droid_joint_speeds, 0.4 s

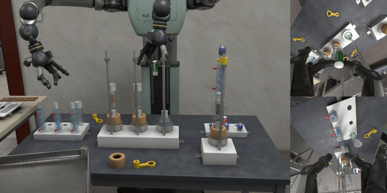R joints 110 71 -123 90 -66 23 -57, 510 -435 258, 6 34 -94, -98 20 1, 32, tips 0 -26 145, 23 101 131, 0 24 147, -23 102 130. L joints 109 20 -104 113 -69 5 48, 480 8 331, 14 -14 -98, 71 70 0, 17, tips 0 19 128, 23 -77 145, 0 -15 130, -23 -78 145. Torso joints 793. Base. Camera 1784 105 611, -95 -10 -31, -10 99 -3

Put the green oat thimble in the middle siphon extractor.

[-0.29, -0.09, -0.03, -0.63, 0.01, 0.26, -0.73, 0.74, 0.000, 0.000, 0.000, 0.000, 0.000, 0.000, 0.000, 0.000, 0.000, 0.000, 0.000, 0.000, 0.00, -0.39, 0.00, -0.57, 0.00, 0.15, -0.14, 0.99, 0.000, 0.000, 0.000, 0.000, 0.000, 0.000, 0.000, 0.000, 0.000, 0.000, 0.000, 0.000, 0.001, 0.000, 0.000, 0.000]
